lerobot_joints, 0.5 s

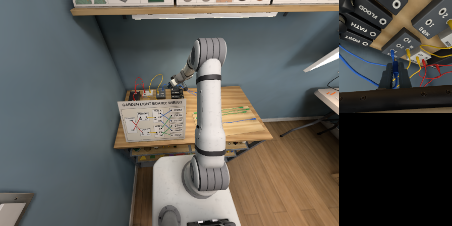R joints 2 44 95 65 32 -99, 728 88 156, 41 47 -78, -70 72 6, 11. Torso joints 520. Base. Camera -3 145 772, 59 -4 -80, -7 -100 0
{"j1.pos": 1.6, "j2.pos": 43.6, "j3.pos": 95.0, "j4.pos": 65.4, "j5.pos": 31.9, "j6.pos": -99.3, "grip.pos": 10, "t1.pos": 519.5, "forward.pos": 0.0, "left.pos": 0.0, "turn_left.pos": 0.0}

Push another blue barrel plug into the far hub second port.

{"j1.pos": -5.2, "j2.pos": 51.1, "j3.pos": 87.1, "j4.pos": 54.3, "j5.pos": 24.9, "j6.pos": -85.4, "grip.pos": 0, "t1.pos": 519.6, "forward.pos": 0.0, "left.pos": 0.0, "turn_left.pos": 0.0}
